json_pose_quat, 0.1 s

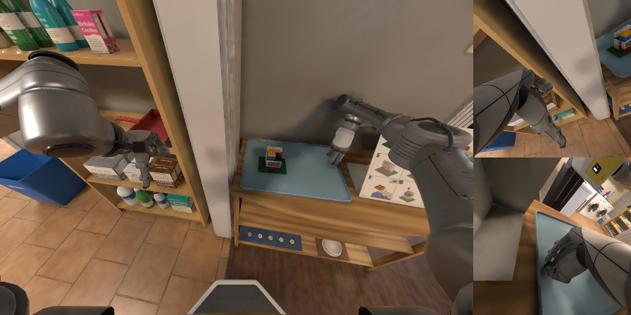R 646 -456 29, 0 0 -100, -78 62 0, 6, tips 17 38 134, 26 62 135, 6 59 135, -11 44 65. L 432 224 230, 0 0 -100, -100 0 0, 104, tips 9 10 133, 25 -112 135, 6 -113 135, -11 -113 131. Base. Camera 137 0 563, 70 0 -71, 0 -100 0
{"right": {"position": [0.646, -0.456, 0.029], "rotation": [0.000, 0.433, -0.901, -0.002], "gripper": 0.006, "thumb": [0.017, 0.038, 0.134], "index": [0.026, 0.062, 0.135], "middle": [0.006, 0.059, 0.135], "ring": [-0.011, 0.044, 0.065]}, "left": {"position": [0.432, 0.224, 0.230], "rotation": [0.001, 0.707, -0.707, -0.001], "gripper": 0.104, "thumb": [0.009, 0.010, 0.133], "index": [0.025, -0.112, 0.135], "middle": [0.006, -0.113, 0.135], "ring": [-0.011, -0.113, 0.131]}, "base": [0.000, 0.000, 0.000]}

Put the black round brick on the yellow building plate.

{"right": {"position": [0.646, -0.451, 0.044], "rotation": [0.001, 0.429, -0.903, -0.002], "gripper": 0.000, "thumb": [0.017, 0.047, 0.131], "index": [0.024, 0.056, 0.133], "middle": [0.006, 0.055, 0.133], "ring": [-0.011, 0.045, 0.063]}, "left": {"rotation": [0.000, 0.707, -0.707, 0.000]}}
